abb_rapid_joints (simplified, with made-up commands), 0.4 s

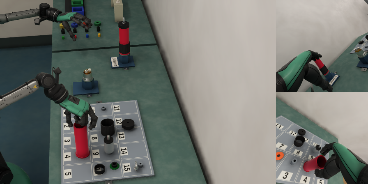R joints -32 40 26 127 23 -71 41, 341 -449 140, -1 0 -100, 84 -55 -1, 57, tips 15 11 124, 23 83 125, 6 83 126, -10 40 66, -22 39 60. L joints 35 18 -7 52 104 -62 -92, 620 165 154, 39 -60 -70, -39 59 -71, 96, tips 15 12 123, 21 -106 124, 4 -106 125, -12 -107 122, -28 -104 102. Torso joints 343. Base. Camera -124 -1665 1184, 41 71 -58, 86 -50 0
T_ROB_R: MoveAbsJ [-32.4,39.6,26.4,126.6,23.3,-71.0,41.3], v10, fine, tool0;
T_ROB_R: g_MoveTo 57.1;
T_ROB_R: Set_thumb [15.1,10.8,124.4];
T_ROB_R: Set_index [23.5,83.1,125.2];
T_ROB_R: Set_middle [6.1,82.7,125.7];
T_ROB_R: Set_ring [-9.7,40.3,66.2];
T_ROB_R: Set_little [-21.6,39.1,59.7];
T_ROB_L: MoveAbsJ [34.7,18.2,-7.2,51.8,103.7,-62.1,-92.4], v10, fine, tool0;
T_ROB_L: g_MoveTo 96.0;
T_ROB_L: Set_thumb [15.1,12.0,123.1];
T_ROB_L: Set_index [21.1,-105.7,124.2];
T_ROB_L: Set_middle [4.0,-106.2,125.3];
T_ROB_L: Set_ring [-12.5,-106.9,121.5];
T_ROB_L: Set_little [-28.1,-104.4,102.2];
Set_torso [342.6];
Set_base [0.0,0.0,0.0];

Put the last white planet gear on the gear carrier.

T_ROB_R: MoveAbsJ [-32.5,39.2,25.9,126.3,22.7,-70.3,41.3], v20, fine, tool0;
T_ROB_R: g_MoveTo 49.6;
T_ROB_R: Set_thumb [15.1,15.8,124.4];
T_ROB_R: Set_index [23.5,78.1,125.2];
T_ROB_R: Set_middle [6.1,76.7,124.7];
T_ROB_R: Set_ring [-9.8,41.0,65.9];
T_ROB_R: Set_little [-21.3,39.4,60.1];
Set_base [0.0,0.1,0.0];
